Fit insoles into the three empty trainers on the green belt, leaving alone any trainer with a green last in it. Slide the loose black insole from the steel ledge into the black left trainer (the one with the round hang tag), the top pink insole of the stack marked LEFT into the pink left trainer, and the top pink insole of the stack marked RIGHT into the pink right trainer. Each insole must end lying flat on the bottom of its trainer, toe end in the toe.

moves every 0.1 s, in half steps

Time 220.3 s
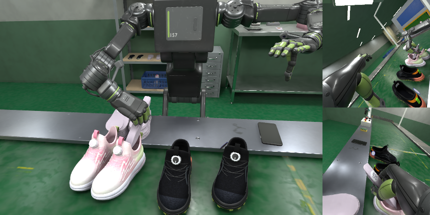C527 R478596411518592535589500454000t517535623i517554624m507545562r490543556l478542551e433562475 L585554408449577462562563546096t515536606i521370607m504370608r487369604l469376584e656520503

R478528464515500493500
R478518464512500493500i501494498
R480508472508500495500t501509498
R487502487
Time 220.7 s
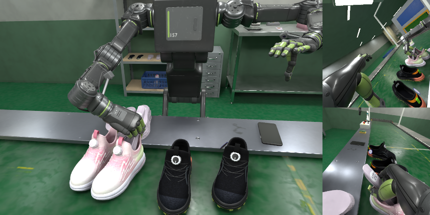C527 R474601403523587544589499454006t516530624i516558625m507545563r489543555l478542551e443553465 L585554408449577462562563546096t515536606i521370607m504370608r487369604l469376584e656520503

Rt501511497i501490497
Rt501514496i502487496
Rt501516495i502485495
Rt501516495i503485494
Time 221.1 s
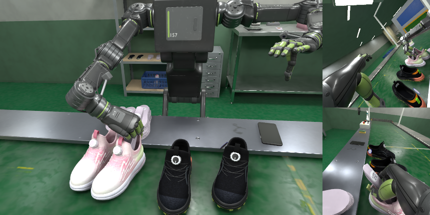C527 R473601403523587544589500454002t517533623i516556625m507545562r489543555l478542551e444552464 L585553408449577462562563546096t515536606i521370607m504370608r487369604l469376584e656520503

Ri502487495
R496502498498500501500t500512497i502489496
R492508491495500503500t500512496i501489496
R492514491490500506500
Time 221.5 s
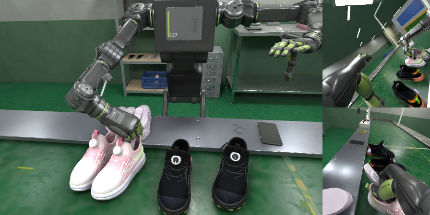C527 R473602402522587543589500454000t517536623i517554624m507545562r489543555l478542551e445550462 L585554408449577462562563546096t515536606i521370607m504370608r487369604l469376584e656520503

R494520494484500508500
R492524498480500510500t500509497i501491497
R492528498480500510500t500507498i501492497
R492526498488502507500i501493498
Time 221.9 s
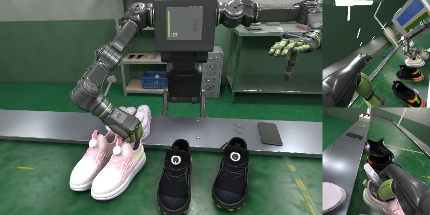C527 R472605399515595529589499455000t517536622i516555624m507545562r490543555l479542550e440556467 L585553409449577462562563546096t515536606i521370607m504370608r487369604l469376584e656521502

R491520501498502504500t500507499i501493498
Rt500507499i501493498
R491514501t500507498i501493497
Rt501506498i501495498
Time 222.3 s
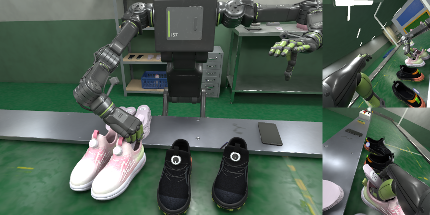C527 R472606399513596524589499455004t517532624i516557625m507545562r490543555l479542549e439558469 L585553409449577462562564546096t515536606i521370607m504370608r487369604l469376584e656521502

R494508502504502500500t500505499i500496499r500500501
R496498505499502503500t500505499i500496499m499500501l500499501
R499496506499502503500t500503499i500497499m500500501l500500501
R500496504t500502499i500498499m500500499r500500499l500500499
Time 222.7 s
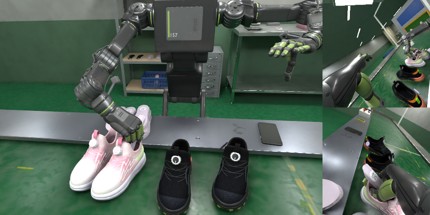C527 R472606399511597522589500455010t517529624i515561626m507545563r490543556l478542550e437560471 L584554408449577462562563546096t515536606i521370607m504370608r487369604l469376584e656521502

Rt500501499i500499499m500500499
Rt500500499i500500499
Rt499494500i500508499m500499503r500499502l501498502
Rt499492500i500511499m500499504r500499504l501498506
